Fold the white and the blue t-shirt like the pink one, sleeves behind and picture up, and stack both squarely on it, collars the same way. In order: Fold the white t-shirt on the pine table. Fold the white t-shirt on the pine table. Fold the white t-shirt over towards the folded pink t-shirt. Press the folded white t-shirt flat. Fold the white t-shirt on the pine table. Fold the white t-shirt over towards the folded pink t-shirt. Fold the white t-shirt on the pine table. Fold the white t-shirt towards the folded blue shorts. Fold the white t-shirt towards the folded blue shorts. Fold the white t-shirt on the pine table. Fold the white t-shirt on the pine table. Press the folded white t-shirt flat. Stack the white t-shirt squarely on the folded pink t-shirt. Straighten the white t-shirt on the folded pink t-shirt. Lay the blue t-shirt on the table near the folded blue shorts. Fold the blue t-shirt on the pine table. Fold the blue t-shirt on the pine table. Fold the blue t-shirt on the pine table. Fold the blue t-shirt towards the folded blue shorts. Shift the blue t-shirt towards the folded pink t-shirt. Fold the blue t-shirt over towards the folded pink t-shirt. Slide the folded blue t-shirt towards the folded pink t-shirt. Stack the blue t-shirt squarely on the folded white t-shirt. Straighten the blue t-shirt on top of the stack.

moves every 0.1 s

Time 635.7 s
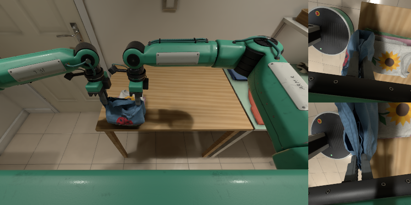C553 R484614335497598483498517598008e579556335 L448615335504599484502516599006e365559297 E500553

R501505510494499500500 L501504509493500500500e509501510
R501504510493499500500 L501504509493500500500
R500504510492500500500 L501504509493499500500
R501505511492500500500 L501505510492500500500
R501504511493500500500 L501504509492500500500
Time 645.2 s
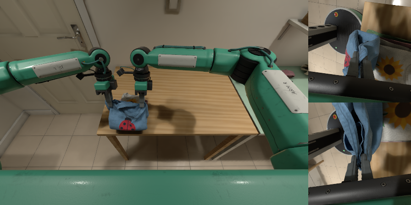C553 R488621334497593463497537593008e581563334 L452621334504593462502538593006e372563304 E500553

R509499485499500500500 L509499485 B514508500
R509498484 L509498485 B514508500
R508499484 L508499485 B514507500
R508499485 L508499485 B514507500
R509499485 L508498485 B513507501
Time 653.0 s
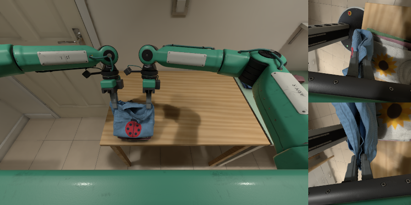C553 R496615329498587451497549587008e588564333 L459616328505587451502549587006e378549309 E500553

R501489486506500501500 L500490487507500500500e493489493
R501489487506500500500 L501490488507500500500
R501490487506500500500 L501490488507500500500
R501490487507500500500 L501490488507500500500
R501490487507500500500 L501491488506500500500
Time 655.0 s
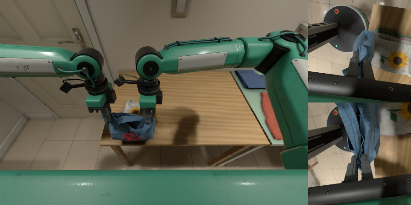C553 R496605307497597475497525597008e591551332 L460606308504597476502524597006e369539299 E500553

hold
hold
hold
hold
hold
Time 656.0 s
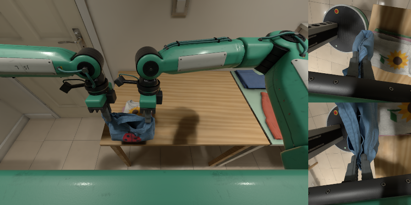C553 R496605307497597475497525597008e591551332 L460606308504597476502524597006e369539299 E500553

R501505499 L501505500
R500508499501501500500 L501509501
R500510499 L501511501
R501512499 L501512501
R501512500 L501512502
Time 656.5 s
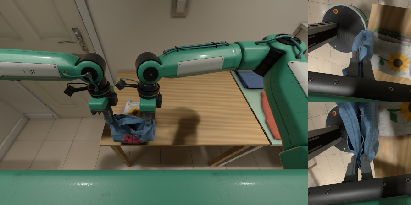C553 R496609308497597476498524597008e590554333 L460611309504597475502525597006e369542300 E500553

R501512501 L501512502
R501511501499500501500 L500512502499500499500
R501511502498500501500 L500512503498500499500
R500511504497500500500 L500511504497500500500
R500509506496500500500 L501508506497500501500
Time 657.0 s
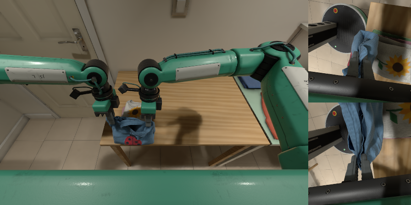C553 R496616309497596473498527596008e591559332 L460618311505596472502528596006e370546302 E500553

R501507508496500500500 L501506507496500500500e506502506
R501505510496500500500 L501505508496500500500
R501504511496500500500 L501504509496500500500
R500504510495500500500 L501503509496500500500
R501504510496500500500 L501503510496500500500
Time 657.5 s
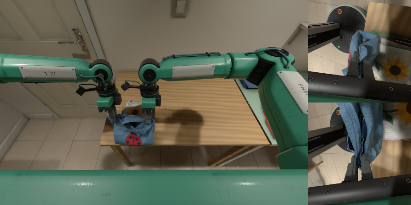C553 R496620315497593465498535594008e591563332 L460622316505593465502535594006e372548304 E500553

R501504510496500500500 L500504510496500500500
R501504510496500500500 L500504509495500500500
R500504511495500501500 L501503509495500500500
R500504511495500501500 L501503510496500500500
R501504510495500500500 L501503509495500500500
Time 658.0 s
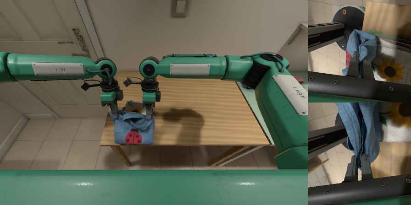C553 R496622321497590456498544590008e590567332 L460624321505590457502543590006e375551307 E500553

R501504510495499500500e495504501 L500503509495500500500
R501505510495499500500e494505501 L500503509495500500500
R500504510495500500500e493506501 L500503509495500500500
R500504510495500500500e493506501 L501503509494500501500
R501504510495500500500 L501504509494500501500
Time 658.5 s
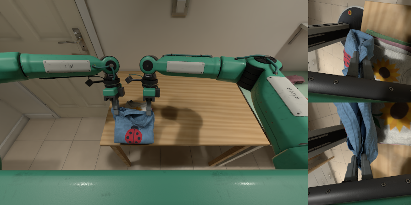C553 R496624327497585448497552585008e588569332 L460626327505585448502552585006e379553311 E500553

R501505510494500500500 L501504509494500500500
R500505510494500500500 L501503509494501500500
R500505509494500500500 L500504509494500500500
R501505509494500500500 L500504509494500500500
R501505509493500500500 L501504508493500500500
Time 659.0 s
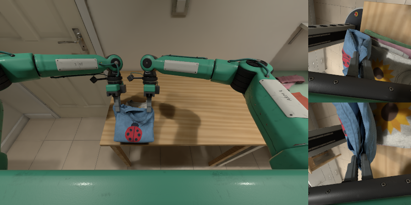C553 R496627332498579438497562579008e584573332 L460628332505578438503562579006e384557314 E500553

R501505510494500500500 L501504508493500500500
R501506509494500500500 L501505508494500500500
R500506509494500500500 L500505508494500500500
R500506509494500500500 L500505508494500500500
R501506509494500500500 L500505508494500500500
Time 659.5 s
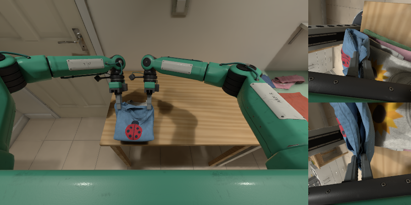C553 R495631338498571429497571571008e578578332 L459631337506570429503571571006e390561318 E500553

R501506509494500500500 L501505508493501500500
R501506509494500500500 L501506507493501500500
R501507508494499500500 L500506508494500501500
R500508507494499500500 L500506508495500501500
R500508508495500500500 L501507507495500500500
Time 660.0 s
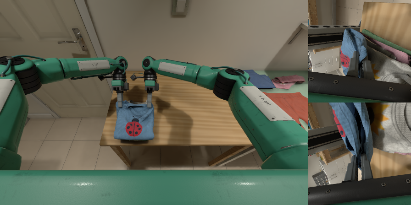C553 R495635343499562421497579562008e571582331 L459634342505562421504578562006e397566321 E500553

R501508507496500500500e483504499 L501508506496500500500
R501506505497500500500 L500506505497500500500
R500504503 L501505503498500500500
R501502501499500500500
R501500499
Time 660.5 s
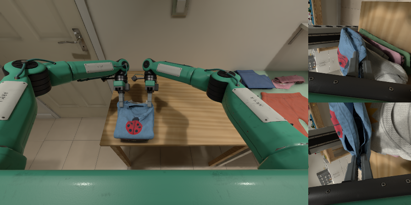C553 R495638346498558418497582558008e566584331 L459638344505557418504582558006e401570323 E500553

hold
hold
hold
L500499500
L500499500499500500500
L501499499
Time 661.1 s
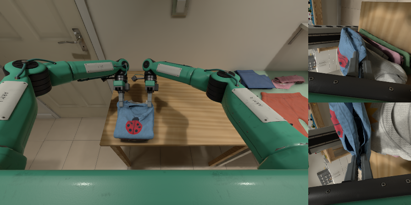C553 R495638346499557418497582557008e566584331 L459638345505557418504582557006e401570323 E500553

hold
hold
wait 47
R501502500 L500501501
R501504502 L500503503
R501505503 L500504504500501501500
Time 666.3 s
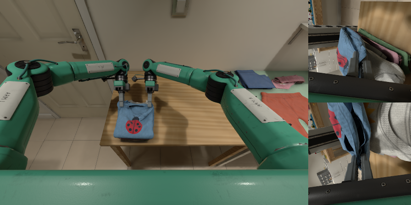C553 R495640346499557418497582557008e565585331 L459639346505557418504582557006e402571323 E500553

R500504502500500500506 L500504503500501501510
R501502501 L500502501500500500508
hold
L501499499
R500499499500500500506 L501499499500500500506
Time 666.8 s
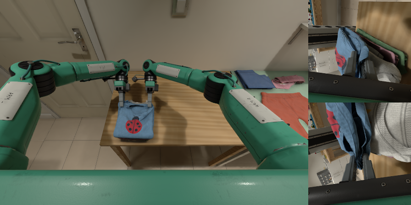C553 R495641347499557418497582557020e563586331 L459641347505557418504582557014e404572324 E500553

R501499499
hold
hold
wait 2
R500499498501500500503
L501499499500500501503
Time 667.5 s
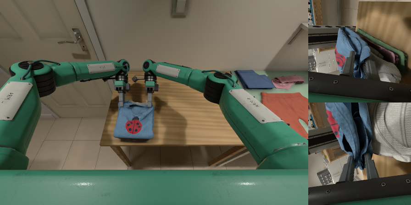C553 R495641347499557418497582557023e563586331 L459641347505557418504582557020e404572324 E500553

R501499500500500500497 L501499500
R501499505 L501498504
R501498509 L500498509501500500497
R501496512502499500500 L500497513503500500500
R501496514504500500500 L500496514504500500500
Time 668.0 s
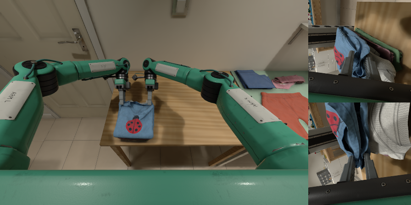C553 R495640351499558419497581558020e560585331 L459640350505558419504581558023e406571325 E500553

R500494514506500501500 L501494514506500500496
R501493514508500500503 L501493515507500500500
R501491515510500500500 L501490516509500500500
R501488515511500500500e500481505 L501488515511500500503
R501484512513500500500e509479505 L501484512514500500500
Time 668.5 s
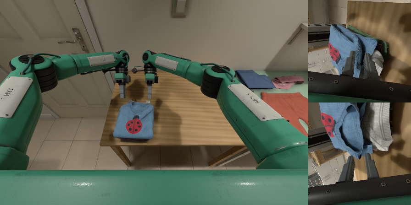C553 R495636359499569428497572569023e559578332 L459636359505569428503572569020e407566325 E500553

R501480509516501500500e519478505 L500480510516500500500
R501477506517501500500e522477504 L500477507517500500500
R501475504517500500500e520477503 L501475504517500500500
R501475501516500500500e521477501 L501475502516500500500
R501476499515500501500e521477500 L500476500516499500500
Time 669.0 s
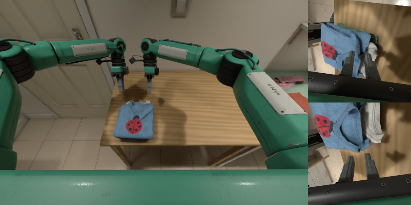C553 R495625363498588452497548588023e571565334 L459625363504587451503548587022e396553322 E500553

R501479498513500501500 L501480498514499500500
R500484497510500500500 L501483497510500500500
R500491498506500500500 L501491498505500500500
hold
hold
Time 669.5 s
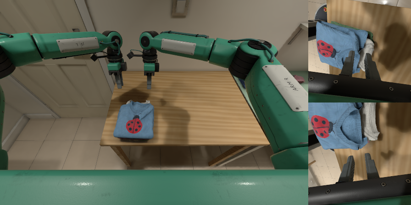C553 R495618363497594466497534594023e577559335 L459618363504594466502534594022e390547318 E500553

L501499499
R501499498
R502499497500500500503 L501498497500500500505
R506499497501501500500 L504500495501500500500
R512499496502501501506 L507502492503501501509
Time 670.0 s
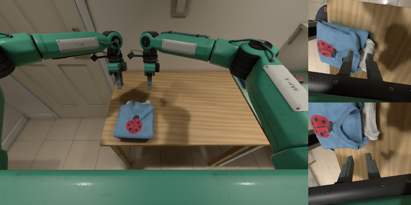C553 R496618362497594466497533594026e579559334 L459619362504594466502534594027e390547318 E500553

R520499493504501502500 L511504487504501502500e503496501
R526499490505501502506 L514505483505500502509
R527499488506501503500 L516506481505500502500
R526500488506501504505e535498490 L515508480505500501509
R524501487506500504500e536497488 L515510480506500501500
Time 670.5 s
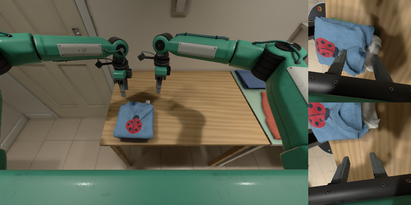C553 R507619358492597475498524597042e596558331 L466622354501597474502526597054e390545318 E500553

R524501486506501504503 L515511480506500500509
R523503485506501505500 L514511480506500500500
R522503484506501506503 L514511480505500500509
R520505482506501506500 L514514479505501500500
R519506483506501506500 L513514480505500500504
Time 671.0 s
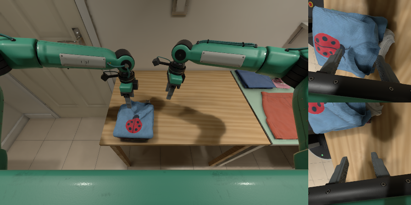C553 R519620351482598487497513599048e616558322 L474628344500599484502516599072e391545318 E500553

R515505486505501506500 L510512484505500500500
R510503489503501504500 L507509488
R504502493502500502500 L503505493
L500501498501500499500
hold
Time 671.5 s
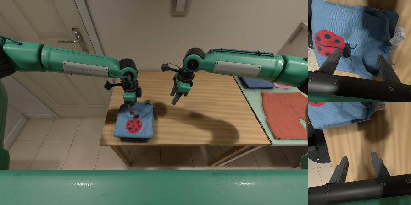C553 R524622347476597493497507600048e624560317 L477632339500599489502511599076e392547319 E500553

L499499499500500500500
L500499498
hold
hold
R499498499
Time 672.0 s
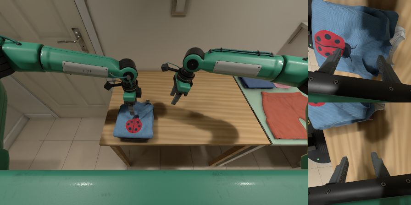C553 R524622347476597493497507600048e624560317 L477632339500599489502511599076e392547319 E500553

hold
hold
hold
L500502498501500500500
L499505497502500500500e501500501
L499509496503500500500e501500501
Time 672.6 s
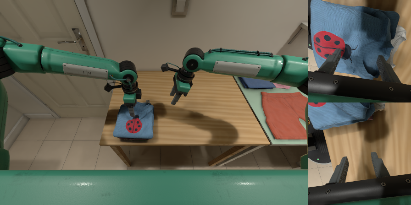C553 R524622347476597493497507600048e624561317 L477635338500600491502509600076e392548319 E500553

L500511497504500500500
L500513497503500500500
L500512498503499500500
L499512499
L499513499501500500500
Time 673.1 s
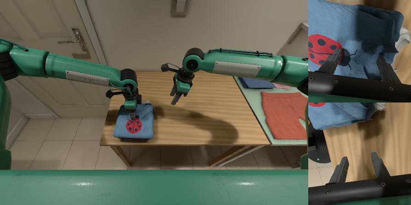C553 R524622347476597493497507600048e624560317 L477641338500600496501504600076e393550320 E500553

L500513499
L500512499501500500500
L500510499
L500507499
L500503499
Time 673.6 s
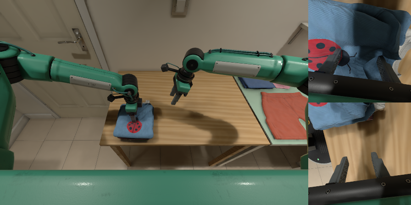C553 R524622347476597493497507600048e624560317 L477647338500600496501504600076e394553321 E500553

hold
hold
hold
hold
L499500500
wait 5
L499501499
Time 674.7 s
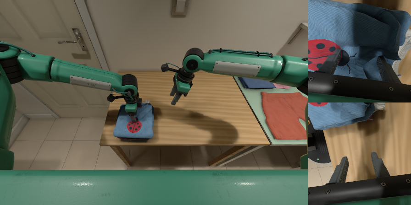C553 R524622347476597493497507600048e624560317 L477647338500600496501504600076e394554321 E500553

L499502499
hold
L500501499
L500502499
hold
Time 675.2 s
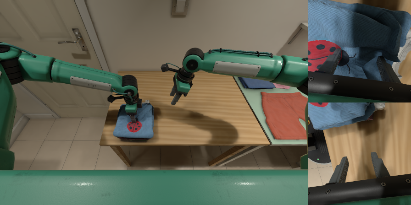C553 R524622347476597493497507600048e624560317 L476648338500600496501504600076e394554321 E500553

L500501499
L500501499
L500502499
L500502499
hold
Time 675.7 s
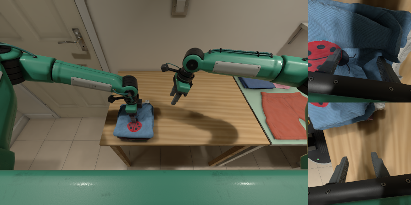C553 R524622347476597493497507600048e624560317 L477649338500600496501504600076e394555321 E500553

L500502499
hold
hold
L499502499
hold
hold
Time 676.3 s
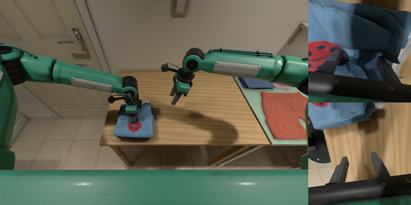C553 R524622347476597493497507600048e624560317 L476650338500600496501504600076e394555321 E500553

L500501499
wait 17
L500497499
L500492499
L500486499
L500482498
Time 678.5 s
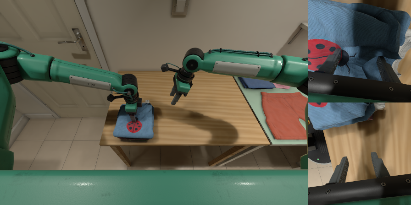C553 R524622347476597493497507600048e624560317 L477646338500600496501504600076e394554320 E500553

L501480499499500500500
L501480499
L500480499499500500500
L499479500499500500500
L499479501498500500500
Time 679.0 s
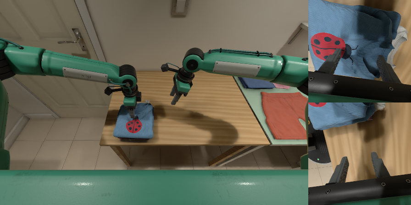C553 R524622347476597493497507600048e624560317 L477635338500600494501506600076e392549319 E500553

L499480501497500500500e500489499
L498481503497500500500
L498482503497500500500
L498485503497500500500
L498488502498500500500
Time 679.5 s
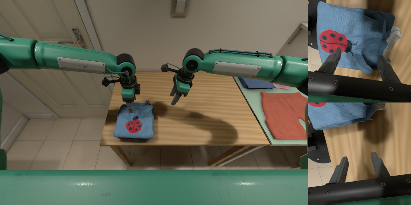C553 R524622347476597493497507600048e624560317 L476627340500599489501511599076e391544318 E500553

hold
L499497500499500500500
L500499499
hold
hold
hold
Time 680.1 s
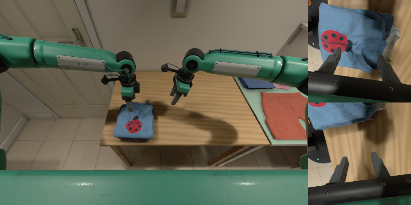C553 R524622347476597493497507600048e624560317 L475626340500599488501512599076e391544318 E500553

R502497499 L496494500500501500500
R504494498500500499508 L492488500500502499500
R507490497500500498500 L487481501500502498500
R508487497500500497513 L483477501500503498504
R510486497500500497500 L480476501499504497500
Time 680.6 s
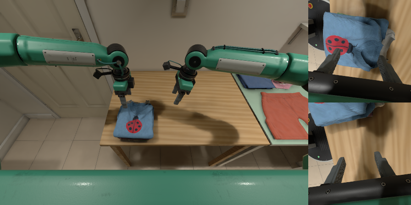C553 R527618346479597493498507600061e625558316 L469617340502599487506512599080e385541314 E500553

R510486497500500497504 L479477501499504497500
R511486497500499497500 L477478500500504498500
R511486496500499497504 L477479500500504498500
R511486496500500497500 L476481499500504497500
R512485497500500497505 L474482499500504497500
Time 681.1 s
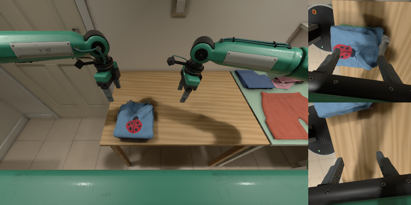C553 R533611345484598493498507600075e628554314 L457607341507599487514512598080e374539304 E500553

R512485497500500497500e504488496 L473484498500505498500
R511486497500500497504 L473486499500505498500
R511487497500500498500 L472487499501504497500e483499480
R511488497500500498500 L472488499501504498500
R509489497500500498500 L477491499500504498500
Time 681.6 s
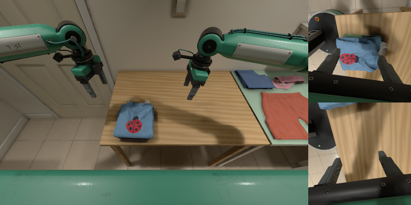C553 R539604344488599493498507600078e632549311 L443600341510599487523510597080e363538293 E500553

R507492497 L484494499
R504496499500500499500 L492497499500501500500
hold
hold
L500499499
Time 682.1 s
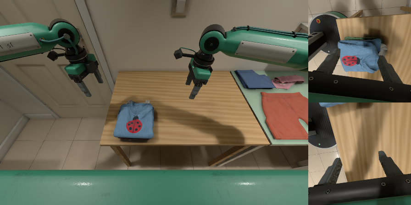C553 R540603344489599493498507600078e632548310 L439599340510599487524511596080e361539289 E500553

hold
hold
hold
hold
hold
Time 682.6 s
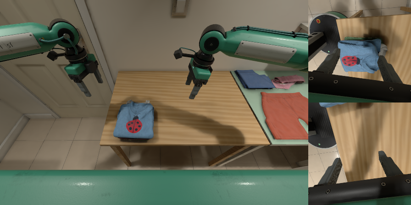C553 R540603344490599493498507600078e632548310 L439599340510599487524510596080e361539289 E500553

done
